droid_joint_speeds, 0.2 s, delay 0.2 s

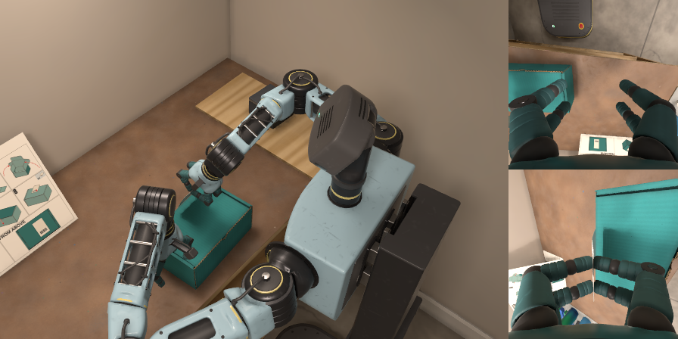R joints 87 22 -89 114 57 -93 -88, 464 -10 209, 50 -1 -87, -87 2 -50, 0, tips 19 -6 108, 19 6 108, -19 6 108, -19 -6 108. L joints 80 69 -65 133 98 -104 -25, 347 229 255, 0 0 -100, 0 100 0, 70, tips 19 43 129, 19 -43 129, -19 -43 129, -19 43 129. Torso joints 703. Base. Camera -171 674 1311, 37 -56 -74, -83 -56 2

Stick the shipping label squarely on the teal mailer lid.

[-0.09, -0.01, -0.10, 0.13, -0.13, -0.02, 0.16, 1.00, 0.000, 0.000, 0.000, 0.000, 0.000, 0.000, 0.000, 0.000, 0.000, 0.000, 0.000, 0.000, 0.00, 0.00, 0.00, 0.00, 0.00, 0.00, 0.00, 0.37, 0.000, 0.000, 0.000, 0.000, 0.000, 0.000, 0.000, 0.000, 0.000, 0.000, 0.000, 0.000, 0.000, 0.000, 0.000, 0.00]
